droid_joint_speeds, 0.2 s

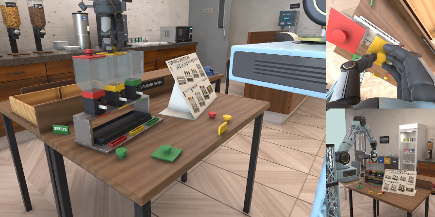R joints -18 31 12 98 -11 50 74, 673 301 347, 4 -2 -100, 78 -62 4, 22, tips 0 -22 176, 30 15 176, 0 23 179, -30 15 176. Torso joints 615. Base. Camera -181 686 409, 76 -56 -33, -59 -81 -1

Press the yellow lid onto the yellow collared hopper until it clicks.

[-0.01, 0.04, -0.01, 0.03, -0.01, -0.07, 0.01, 0.96, 0.000, 0.000, 0.000, 0.000, 0.000, 0.000, 0.000, 0.000, 0.000, 0.000, 0.000, 0.000, -0.001, 0.000, 0.000, 0.00]
